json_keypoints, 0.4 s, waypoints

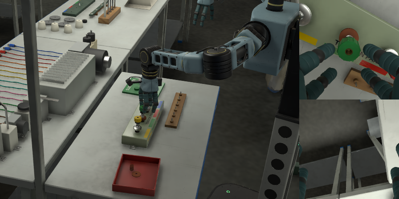R 426 -204 285, 0 0 -100, 0 100 0, 112, tips 19 -66 131, 19 66 131, -19 66 131, -19 -66 131. L 380 429 106, 0 0 -100, 67 -74 0, 34, tips 18 25 131, 19 -25 131, -19 -24 131, -19 24 131. Base. Camera -331 1830 981, 40 -79 -47, -88 -48 6
{"right": {"points": [426.0, -204.3, 404.6, 425.7, -270.2, 284.6, 425.7, -138.5, 284.5], "thumb": [18.6, -65.8, 131.2], "index": [18.6, 65.7, 131.2], "middle": [-18.6, 65.7, 131.2], "ring": [-18.6, -65.7, 131.2]}, "left": {"points": [379.4, 429.2, 225.6, 397.7, 409.3, 105.6, 362.0, 449.1, 105.5], "thumb": [18.2, 24.7, 130.9], "index": [18.6, -25.0, 130.7], "middle": [-18.6, -24.3, 130.8], "ring": [-18.6, 24.2, 130.8]}, "base": [0.0, 0.0, 0.000]}

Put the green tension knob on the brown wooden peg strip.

{"right": {"points": [425.9, -204.3, 404.6, 425.8, -270.1, 284.6, 425.8, -138.4, 284.6]}, "left": {"points": [374.6, 448.8, 225.1, 368.5, 431.4, 105.1, 382.5, 466.5, 105.2], "thumb": [18.2, 14.7, 130.9], "index": [18.6, -15.0, 130.7], "middle": [-18.6, -20.3, 130.8], "ring": [-18.6, 20.3, 130.8]}, "base": [0.0, -0.1, 0.000]}
